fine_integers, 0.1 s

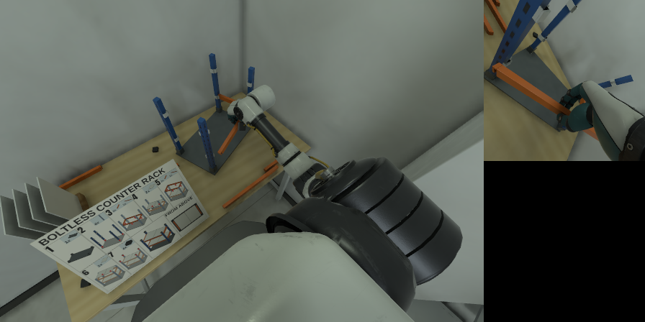R 510 -402 201, 10 -24 -97, 93 36 0, 9, tips 15 37 124, 23 60 125, 6 60 125, -9 41 59, -20 39 54. Base. Head -38 57. Camera 46 -49 809, 42 -33 -84, -62 -78 0
51019,-40158,20103,16460,24102,-2112,883,1529,3658,12404,2315,6050,12513,598,6032,12510,-937,4064,5860,-2020,3858,5416,0,0,0,-6707,9989

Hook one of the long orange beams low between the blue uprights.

52750,-39483,20033,16377,24167,-1960,0,1724,5493,11728,2229,5177,12224,606,5204,12139,-954,4092,5811,-1956,3849,5445,-14,16,-1,-6722,9965
